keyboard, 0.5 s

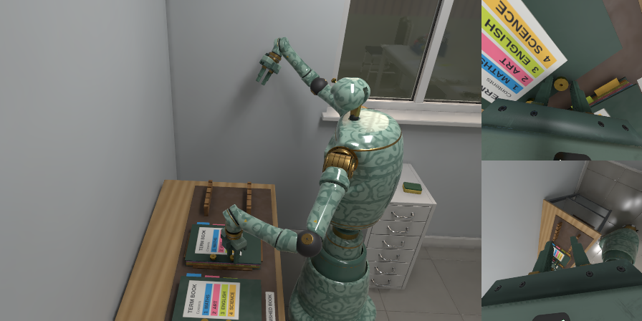R 129 692 1925, -47 82 -32, 69 57 45, 34. L 6 1133 1105, 0 100 0, 59 0 -81, 35. Base. Camera 1193, 2 52 85, 100 -3 0

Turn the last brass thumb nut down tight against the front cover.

L> w1 q42
